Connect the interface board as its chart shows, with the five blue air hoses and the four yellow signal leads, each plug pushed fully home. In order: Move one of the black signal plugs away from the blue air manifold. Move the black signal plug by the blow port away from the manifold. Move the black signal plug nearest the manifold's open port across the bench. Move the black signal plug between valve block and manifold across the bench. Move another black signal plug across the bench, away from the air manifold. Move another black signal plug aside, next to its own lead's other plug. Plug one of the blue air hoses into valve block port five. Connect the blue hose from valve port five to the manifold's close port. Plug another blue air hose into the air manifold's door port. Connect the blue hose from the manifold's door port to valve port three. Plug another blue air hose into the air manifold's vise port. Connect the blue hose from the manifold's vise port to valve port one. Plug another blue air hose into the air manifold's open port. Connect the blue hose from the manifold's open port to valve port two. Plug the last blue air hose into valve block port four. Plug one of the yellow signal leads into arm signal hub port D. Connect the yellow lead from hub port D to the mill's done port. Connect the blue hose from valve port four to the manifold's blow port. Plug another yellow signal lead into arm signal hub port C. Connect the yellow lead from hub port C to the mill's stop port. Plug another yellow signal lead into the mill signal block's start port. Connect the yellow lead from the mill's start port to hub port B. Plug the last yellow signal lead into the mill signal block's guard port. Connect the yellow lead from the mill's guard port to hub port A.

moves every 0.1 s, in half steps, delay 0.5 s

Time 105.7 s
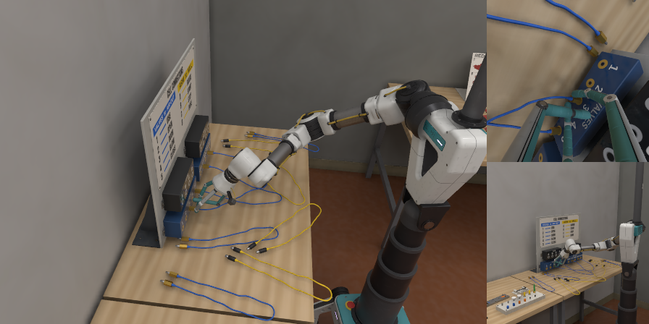C537 R464748502444583506418444509035t500541669i514508700m486508699e569692561

R456522391501500491500
R454538429501500496500
R462540464
R475530487
hold
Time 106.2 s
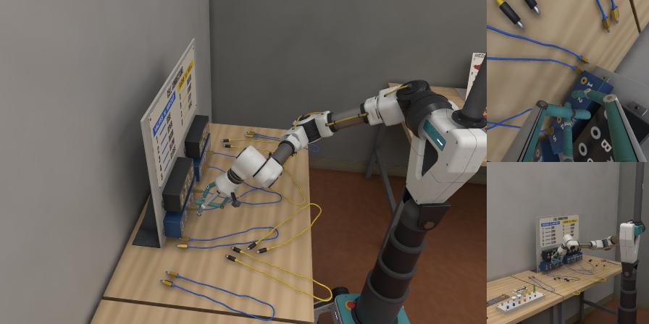C537 R467738485448585506415447509035t500541669i513508700m486508699e564690553

R497504500
hold
hold
hold
R503518500500496500500
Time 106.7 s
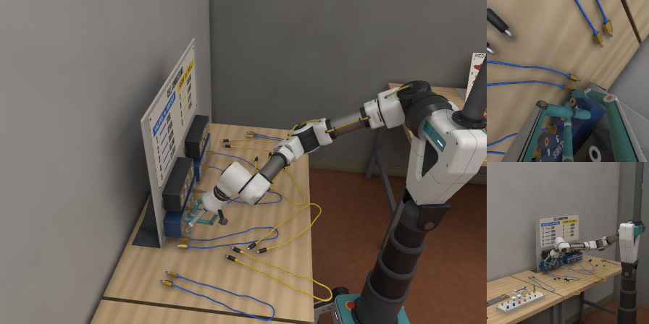C537 R460745473451587506414450509035t500541669i513508700m486508699e558689535

R503538500500494500500
R504558501500490500500
R504564501499490502500
R503556500e510516502
R503542500
R501526498
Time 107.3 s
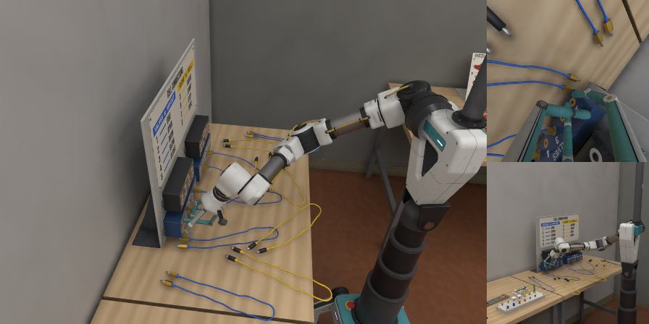C537 R459745473450587506414450509035t500541669i513508700m486508699e559689535

hold
hold
hold
hold
Ri487492497m513493497
